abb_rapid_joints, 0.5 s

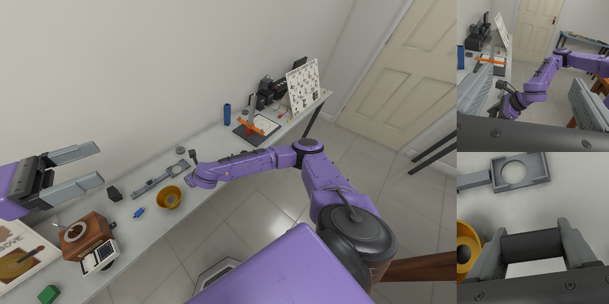R joints 67 43 92 120 8 85 47, 513 -75 81, 61 14 -78, 22 -98 0, 60. L joints 149 81 42 128 15 -47 117, 410 114 417, 12 -99 -7, -99 -13 8, 94. Torso joints 736. Base. Camera 119 -37 659, 58 -31 -75, -48 -88 0
T_ROB_R: MoveAbsJ [67.3,43.2,92.3,120.1,7.8,85.1,46.9], vmax, fine, tool0;
T_ROB_R: g_MoveTo 59.7;
T_ROB_L: MoveAbsJ [149.0,80.6,41.6,127.5,15.0,-46.8,116.7], vmax, fine, tool0;
T_ROB_L: g_MoveTo 94.0;
Set_torso [735.9];
Set_base [0.0,0.0,0.0];

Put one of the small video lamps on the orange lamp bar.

T_ROB_R: MoveAbsJ [70.0,60.4,97.2,124.8,29.7,68.6,28.6], vmax, fine, tool0;
T_ROB_R: g_MoveTo 50.0;
T_ROB_L: MoveAbsJ [149.0,80.6,41.6,127.5,14.9,-46.8,116.8], vmax, fine, tool0;
